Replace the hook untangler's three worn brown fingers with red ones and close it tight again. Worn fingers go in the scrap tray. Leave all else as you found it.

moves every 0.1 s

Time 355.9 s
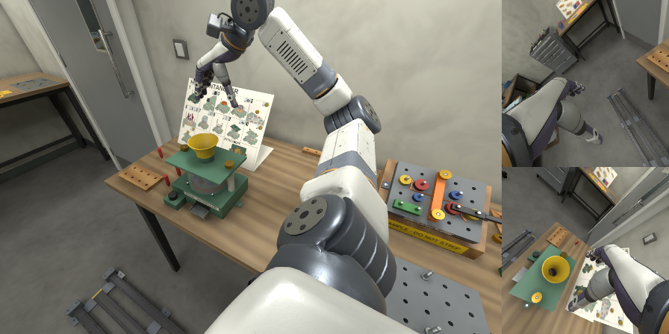C540 R477552383500600500413500550096t515488623i521606624m504606625r487607622l472604602e559557358 L384553302500600500587500451096t515512623i521394624m504394625r487393622l472396602e391533213 E440540

hold
B501500498
B503500493
B505500487
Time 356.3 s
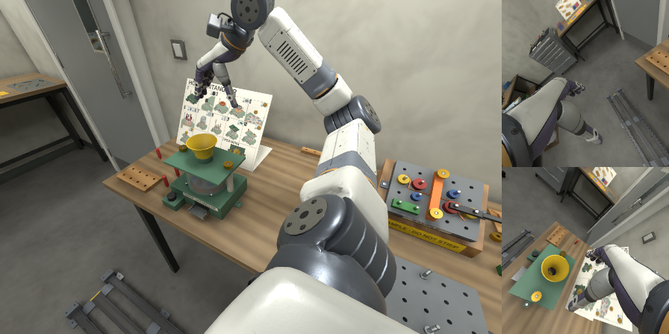C540 R477551383500600500413500550096t515488623i521606624m504606625r487607622l472604602e559557359 L384553302500600500587500451096t515512623i521394624m504394625r487393622l472396602e392533212 E440540

B508500480
B512500473
B515501466
B518501460
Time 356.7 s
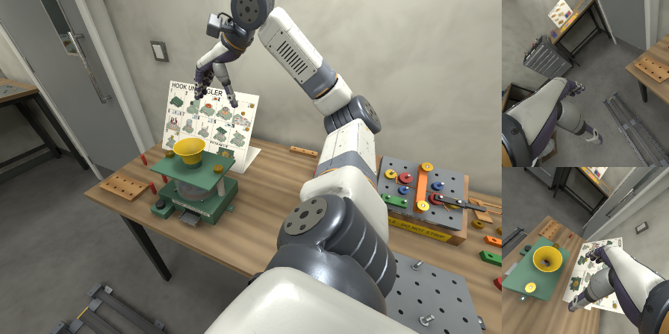C540 R477552383500600500413500550096t515488623i521606624m504606625r487607622l472604602e558557359 L384553302500600500587500451096t515512623i521394624m504394625r487393622l472396602e392533210 E440540

B521501454
B524503448
B527505443
B530506439
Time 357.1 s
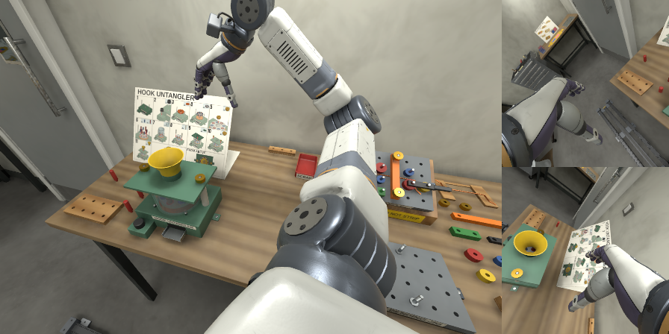C540 R477552383500600500413500550096t515488623i521606624m504606625r487607622l472604602e558557359 L384553302500600500587500451096t515512623i521394624m504394625r487393622l472396602e393533209 E440540

B533508435
B536510430
B538513426
B539517424
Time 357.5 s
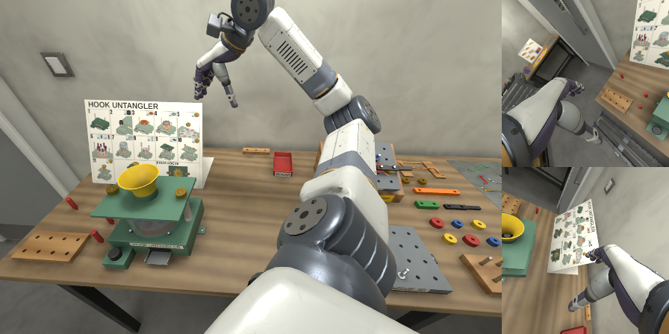C540 R477552382500600500413500550096t515488623i521606624m504606625r487607622l472604602e557557359 L384553302500600500587500451096t515512623i521394624m504394625r487393622l472396602e394533209 E440540

B540520421
B541522420
B541525417
B539529417
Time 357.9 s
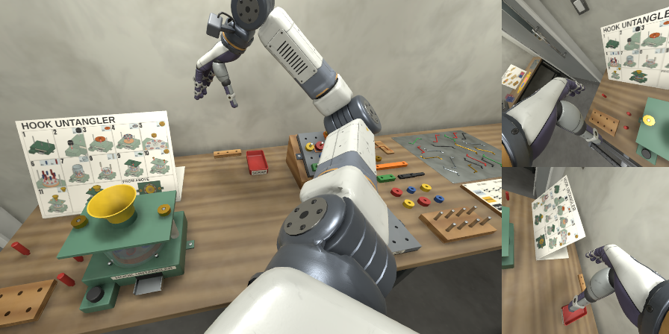C540 R477552382500600500413500550096t515488623i521606624m504606625r487607622l472604602e558557360 L384553302500600500587500451096t515512623i521394624m504394625r487393622l472396602e395533209 E440540

B537532416
B535534416
B533535418
B530536419
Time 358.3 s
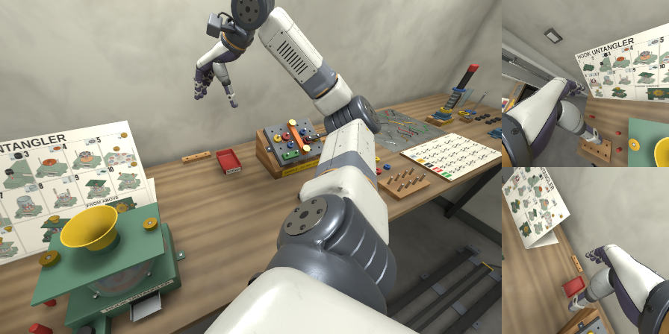C540 R477551383499600500413499550096t515488623i521606624m504606625r487607622l472604602e557557361 L384553302500600500587500451096t515512623i521394624m504394625r487393622l472396602e394533210 E440540

B526537421
B523537422
B519536426
B516535430
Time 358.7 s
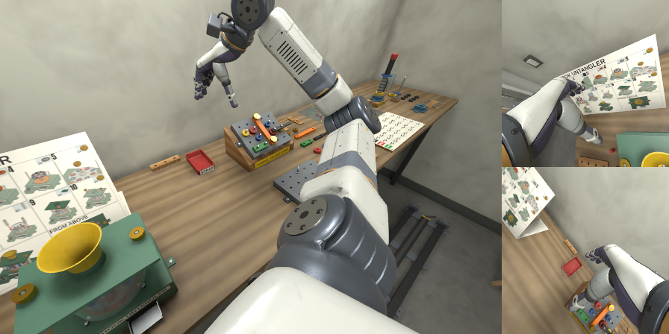C540 R477552383500600500413500550096t515488623i521606624m504606625r487607622l472604602e557557361 L384553302500600500587500451096t515512623i521394624m504394625r487393622l472396602e393533211 E440540

B513533434
B510530439
B508527443
B506525447
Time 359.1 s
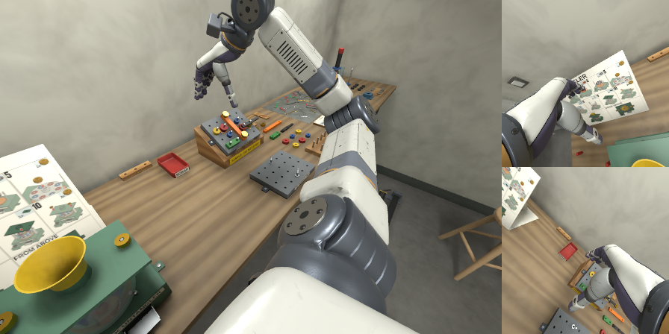C540 R477552383500600500413500550096t515488623i521606624m504606625r487607622l472604602e558557360 L384553302500600500587500451096t515512623i521394624m504394625r487393622l472396602e393533211 E440540

B504521453
B503518459
B502515466
B501513472
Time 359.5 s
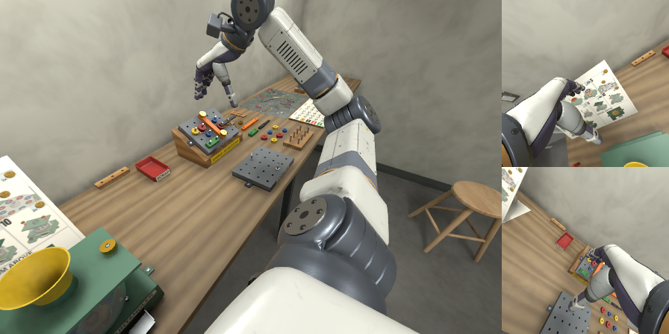C540 R477552383500600500413500550096t515488623i521606624m504606625r487607622l472604602e558557360 L384553302500600500587500451096t515512623i521394624m504394625r487393622l472396602e392533212 E440540

B500510478
B500507485
B500503492
hold
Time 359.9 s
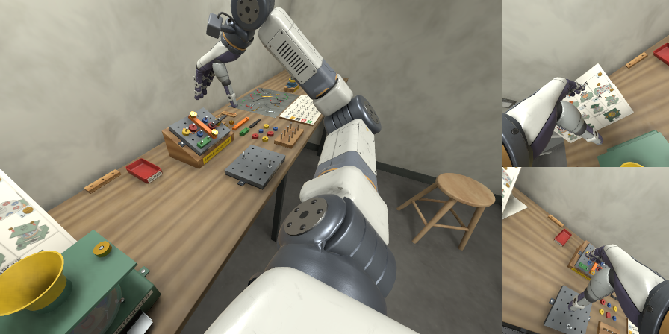C540 R477551383500600500413500550096t515488623i521606624m504606625r487607622l472604602e559557359 L384553302500600500587500451096t515512623i521394624m504394625r487393622l472396602e391533213 E440540

hold
hold
hold
E501500
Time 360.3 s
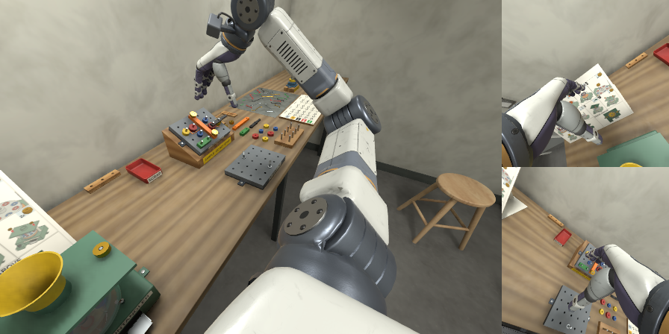C540 R477552382500600500413500550096t515488623i521606624m504606625r487607622l472604602e559557358 L384553302500600500587500451096t515512623i521394624m504394625r487393622l472396602e391533213 E440540

E515503
E543508
E577514
E608519
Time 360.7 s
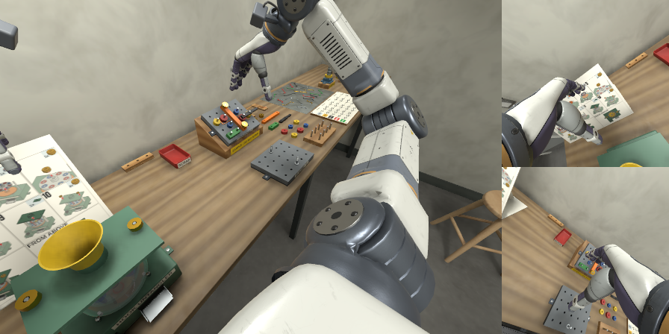C542 R509551384500600500425500566096t515488623i521606624m504606625r487607622l472604602e584556344 L401552325500600500575500434096t515512623i521394624m504394625r487393622l472396602e390533235 E451542

E626522
E629523
E617521
E589516
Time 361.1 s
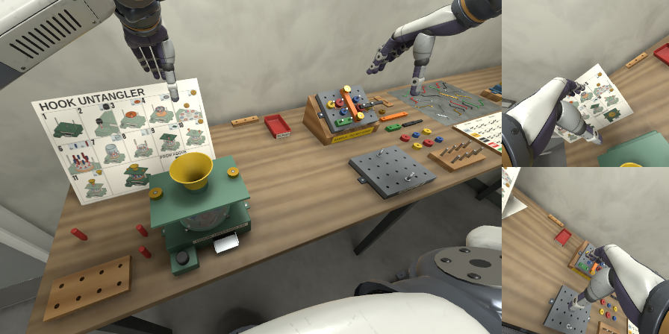C547 R586549359500600500469500595096t515488623i521606624m504606625r487607622l472604602e631554286 L463551363500600500531500405096t515512623i521394624m504394625r487393622l472396602e408531292 E482547

E553509
hold
hold
hold
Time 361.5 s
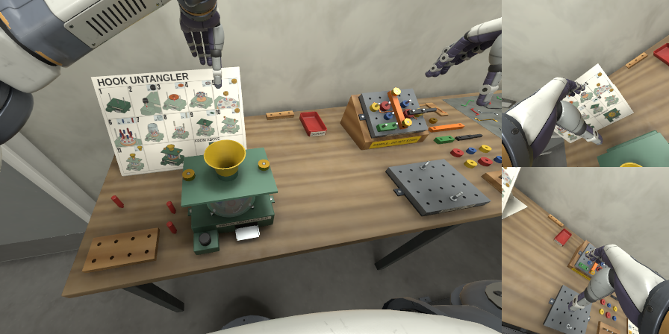C548 R602549347500600500482500598096t515488623i521606624m504606625r487607622l472604602e637554269 L481550367500600500518500402096t515512623i521394624m504394625r487393622l472396602e417530303 E490549

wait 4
Li499500500m500508500r500502501
Li497500500m500530494r500525500l501510505
Li495500500m501553474r501555484l504540505
Li495500500m502551453r502559458l507562483
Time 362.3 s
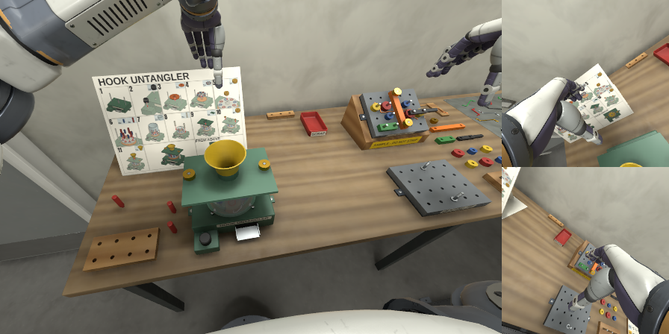C548 R602549347500600500482500598096t515488623i521606624m504606625r487607622l472604602e637554269 L481550367500600500518500402086t515512623i518395624m504427618r488422620l473411609e417530304 E490549

Lm502530457r502538446l506552457
Lr501512463l503524456
Lr501501485l500502474
Lm500500498r501500496l500499493
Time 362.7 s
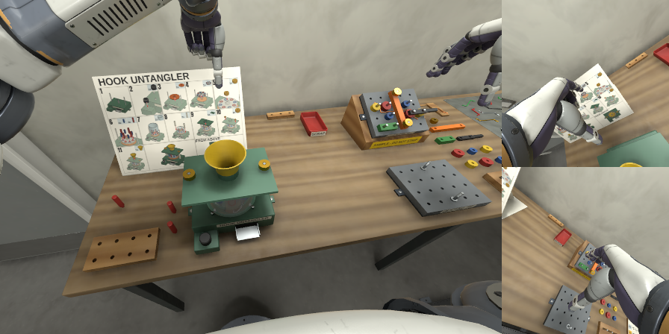C548 R602549347500600500482500598096t515488623i521606624m504606625r487607622l472604602e637554269 L481550367500600500518500402071t515512623i515395624m506457575r490460568l478462563e417530304 E490549

Ll501500498
Ll501500498
Rm500497500
Ri498500500m500480498r500487501l500497502
Ri496500500m501453483r500460494l502476507 Ll500500499
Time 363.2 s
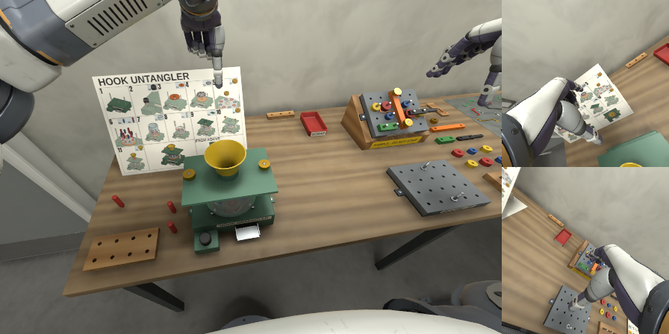C548 R602549347500600500482500598096t515488623i521606624m504600625r487604622l472604603e637554269 L481550367500600500518500402072t515512623i515395624m506456574r491460566l479461560e417530304 E490549

Ri495500500m502444459r502439468l506444494
Rm502461454r503450451l507439465
Ri498500500m501485468r502476457l504463454
Rr501495478l501491465
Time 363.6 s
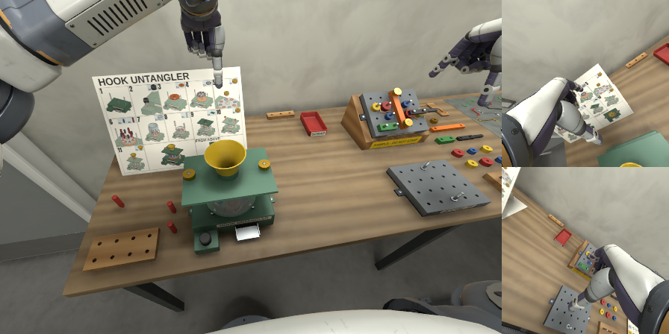C548 R602549347500600500482500598071t515488623i516604624m506544578r490540577l479538575e637554269 L481550367500600500518500402072t515512623i515395624m506456574r491460566l479461560e417530304 E490549

Rm500500496l500500488
Rr500500495l501501495
Rr500501496
Rr500500498
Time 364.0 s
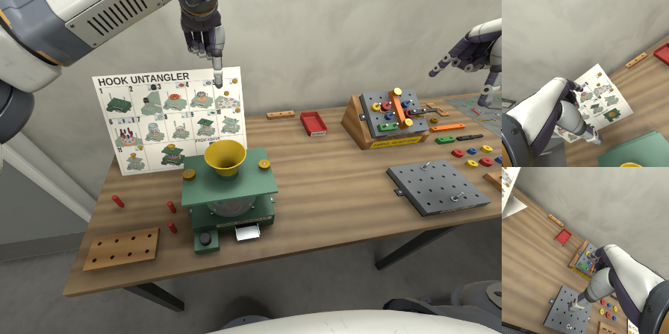C548 R602549347500600500482500598072t515488623i515605624m506544575r490540568l479539560e637554269 L481550367500600500518500402072t515512623i515395624m506456574r491460566l479461560e417530304 E490549

Rr500500498
Rr500500499
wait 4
L498501498500501500500t500499501i500502501
L489504491500505500500t500488502i500517502
L477508482500511500500t500488501
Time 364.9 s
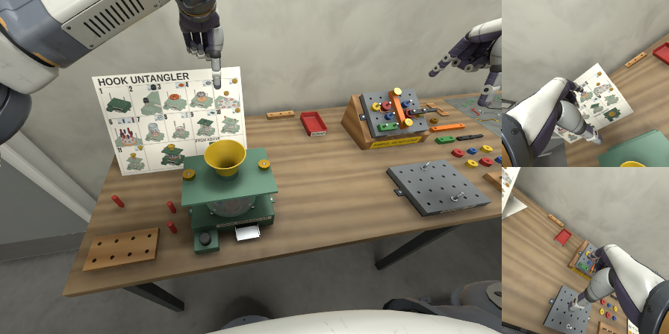C548 R602549347500600500482500598072t515488623i515606624m506544574r490540566l479539560e636554269 L479551366500600500516500401067t515510624i515400625m506456574r491460566l479461560e414531303 E490549

L466511475500515500500t500487501i500513500
L461513470500518500500i500509499
L460514469500519500500i500511500
L460514468499519500500t500497498i500512500e449520466
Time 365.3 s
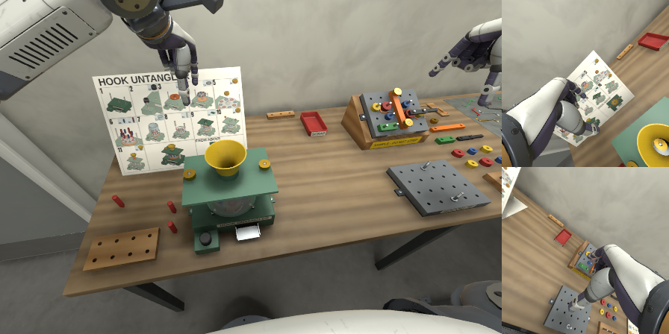C548 R602548347500600500482500598072t515488623i515606624m506544574r490540566l479539560e637554269 L465556355500600501493501400044t515496625i515418625m506456574r491460566l479461560e395539294 E490549

L460514468499519500500t500493499i500505500
L460514468499519500500t500490500i500505500
L460515469500519500500t500489500
L460514469500519500500t500489500i500503500
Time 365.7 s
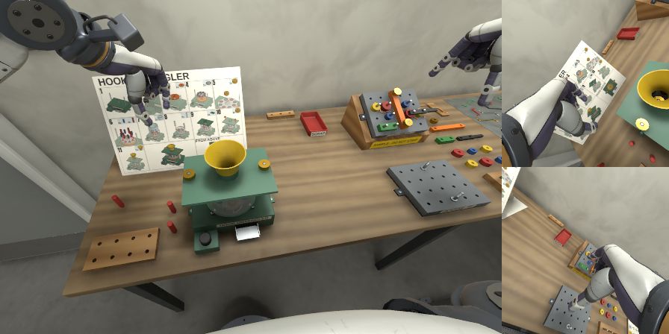C548 R602549347500600500482500598072t515488623i515606624m506544574r490540566l479539560e637554269 L449561342500600501467501406031t515487625i515426625m506456574r491460566l479461560e377547279 E490549

L461514470499518500500t500488498i501514497m500500499r499500499l500500499
L463513471499517500500t500498500i500501500m500500501r499500500l500499500
L471511477499514500500t500489498i501511498m500500499r500500499l500500499
L479507483500510500500t499501501i499494501m500500501r500500501l500500501
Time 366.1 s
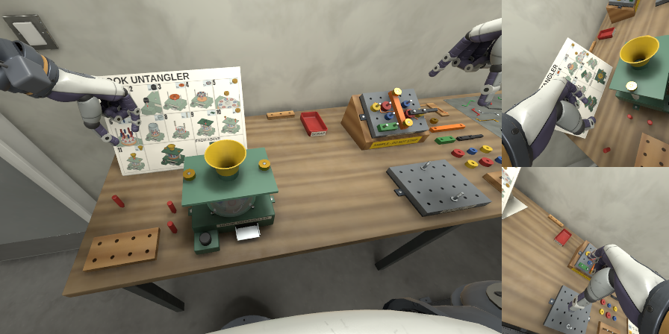C548 R602548347500600500482500598072t515488623i515606624m506544574r490540566l479539560e637554269 L435566331500600501446500416018t515478624i516432625m506457574r490460566l479461559e366554261 E490549

L489504491499506500500t500502501r500500501
Lt500505501r500500501
hold
L500500501r500500499
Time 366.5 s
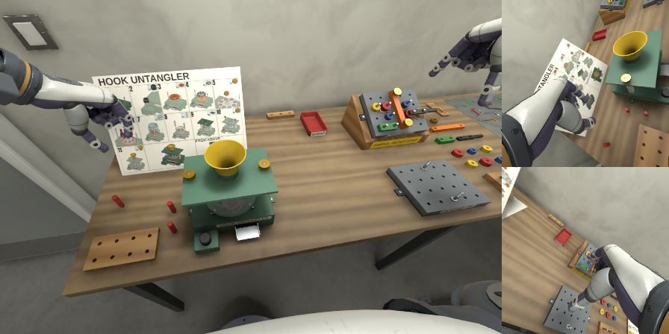C548 R602549347500600500482500598072t515488623i515606624m506544574r490540566l479539560e637554269 L432567328500600500442500419021t515479625i515428625m506457575r490460567l478461560e365554257 E490549

hold
R499500500
R497501501500500501500
R493504503500500503500
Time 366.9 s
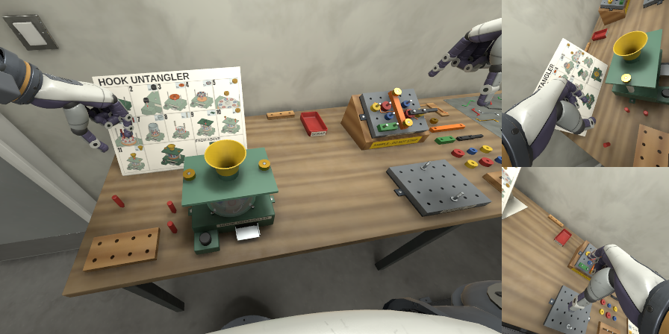C548 R602549347500600500482500598072t515488623i515606624m506544574r490540566l479539560e637554269 L432567329500600500442500419022t515479624i515428625m506457575r490460566l478461560e365554258 E490549

R488506505499500505500
R482508507499500506500
R474509510498500508500e495511516
R467510511498499509500e492512521
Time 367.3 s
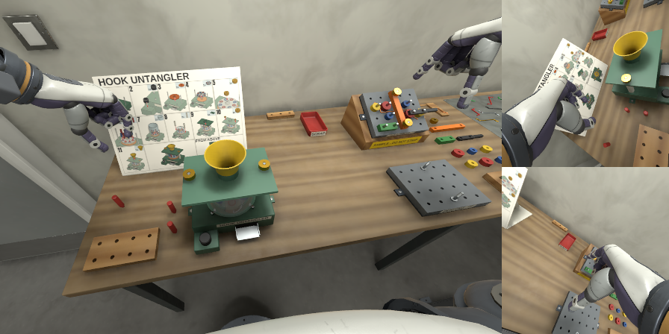C548 R595552350492600499482500598072t515488623i515606624m506544574r490540566l479539560e635557273 L432567329500600500442500419022t515479624i515428625m506457575r490460566l478461560e365554258 E490549

R459509512498499510500e491512523
R452508512497498510500e488511528 Le500498497
R444505511496497511500e484508533
R436502509496497510500e481504536
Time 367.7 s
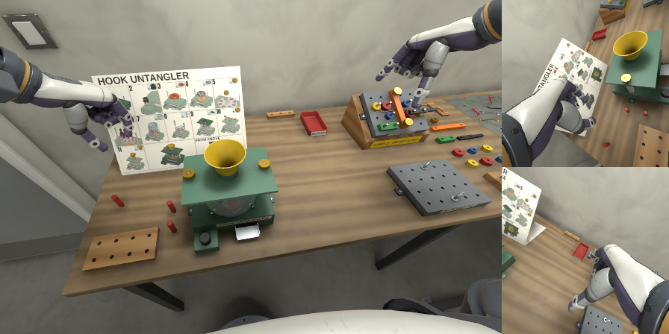C548 R576554354478597494479501598072t515488623i515606624m506544574r490540566l479539560e630561284 L432567329500600500442500419022t515479624i515428625m506457575r490460566l478461560e365553257 E490549

R429500505496496509500e479500536
R424497501497495508500e475494538
R421494495496495506500e471489540
R420492490497495504500e469482539
